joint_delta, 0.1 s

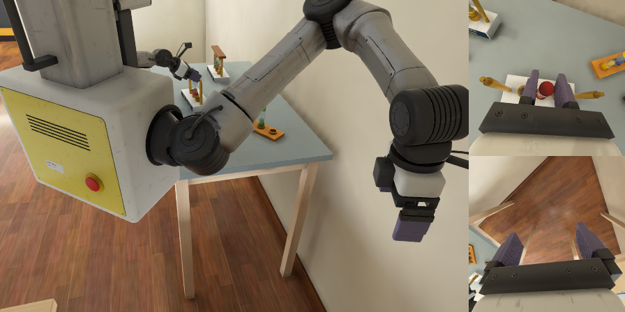R joints 130 23 63 123 63 79 -77, 36 -607 308, 9 -12 -99, -96 -27 -6, 94. L joints 80 39 -86 73 -83 30 -17, 740 198 128, 62 -56 -55, -67 -75 0, 31. Torso joints 267. Base. Camera -409 -503 658, 75 32 -58, 42 -90 5

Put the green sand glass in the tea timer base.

L505503501504500504504507 B500500500
